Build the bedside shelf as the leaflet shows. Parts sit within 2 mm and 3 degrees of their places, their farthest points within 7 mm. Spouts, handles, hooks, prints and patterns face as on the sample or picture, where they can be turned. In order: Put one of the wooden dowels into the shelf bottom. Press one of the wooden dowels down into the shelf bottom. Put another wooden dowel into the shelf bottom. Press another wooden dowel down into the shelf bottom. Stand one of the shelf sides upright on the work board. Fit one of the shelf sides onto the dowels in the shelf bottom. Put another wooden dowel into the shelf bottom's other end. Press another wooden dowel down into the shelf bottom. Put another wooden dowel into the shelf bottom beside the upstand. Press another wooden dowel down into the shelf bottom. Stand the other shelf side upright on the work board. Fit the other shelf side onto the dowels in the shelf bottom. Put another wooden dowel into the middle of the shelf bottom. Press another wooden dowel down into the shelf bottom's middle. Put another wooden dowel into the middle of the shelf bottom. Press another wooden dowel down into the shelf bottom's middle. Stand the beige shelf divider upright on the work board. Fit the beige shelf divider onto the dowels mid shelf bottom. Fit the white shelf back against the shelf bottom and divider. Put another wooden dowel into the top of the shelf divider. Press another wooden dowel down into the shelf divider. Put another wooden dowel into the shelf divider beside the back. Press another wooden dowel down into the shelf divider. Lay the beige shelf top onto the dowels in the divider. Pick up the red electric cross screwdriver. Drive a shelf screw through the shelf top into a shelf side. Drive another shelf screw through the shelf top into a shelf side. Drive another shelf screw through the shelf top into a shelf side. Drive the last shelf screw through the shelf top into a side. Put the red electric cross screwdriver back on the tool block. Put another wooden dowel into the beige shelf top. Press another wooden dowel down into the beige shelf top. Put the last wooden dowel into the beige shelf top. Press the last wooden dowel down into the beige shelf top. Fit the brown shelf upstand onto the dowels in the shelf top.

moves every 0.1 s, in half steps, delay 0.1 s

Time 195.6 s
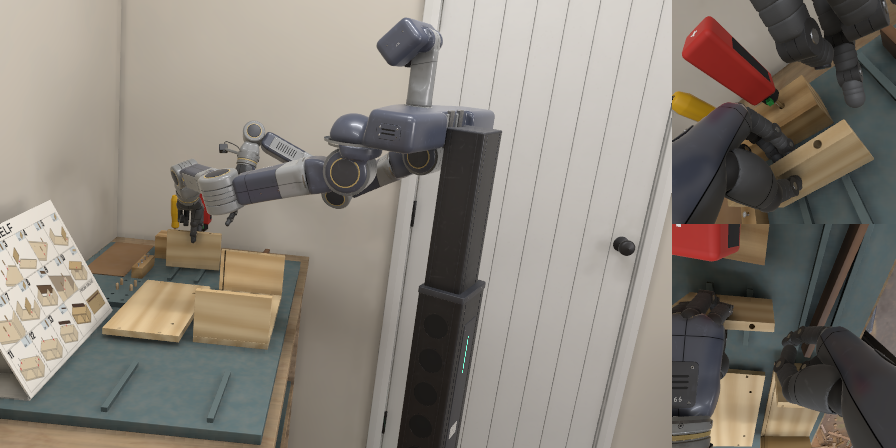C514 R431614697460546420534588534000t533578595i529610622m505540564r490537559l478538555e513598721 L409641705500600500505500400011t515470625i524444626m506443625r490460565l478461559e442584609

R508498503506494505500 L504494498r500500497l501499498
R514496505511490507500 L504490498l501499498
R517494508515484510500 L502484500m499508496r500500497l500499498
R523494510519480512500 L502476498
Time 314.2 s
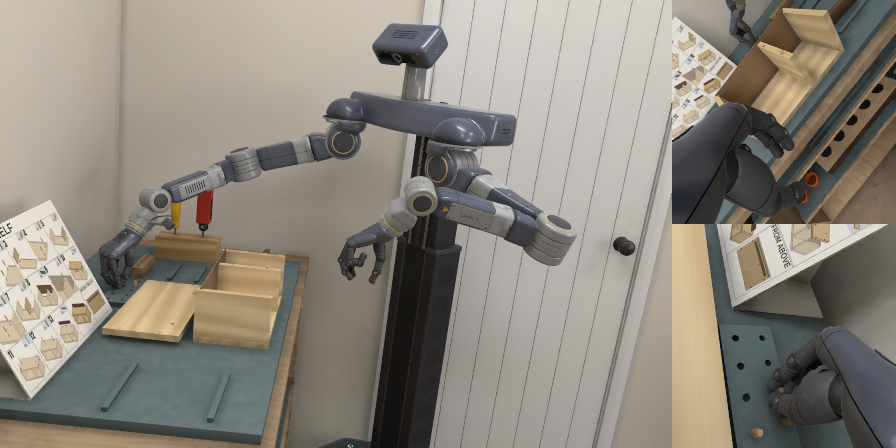C514 R373659646500600500434500425000t515538625i524551626m506553626r490540564l479539558e440587722 L525622596500600500593499462034t515478625i524429625m506429626r490460566l478461560e623586584

R502484502
R502474502
R506462501e493476509
R510448499498498500500e490468515
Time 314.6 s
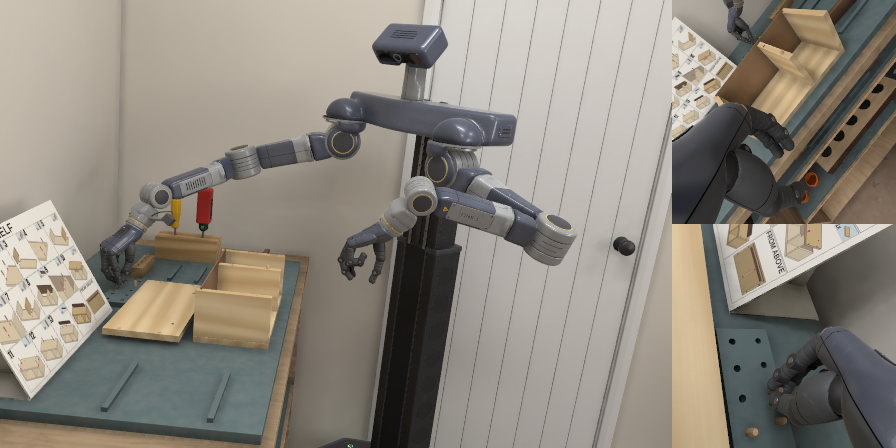C514 R373655646500600500434500425000t515538625i524551626m506553626r490540564l479539558e439585723 L525621597500600500593499462034t515478625i524429625m506429626r490460566l478461560e623586584

R520434498498494500500
R534422497500488500500
R547412495500484500500
R553408493500482498500e497454530
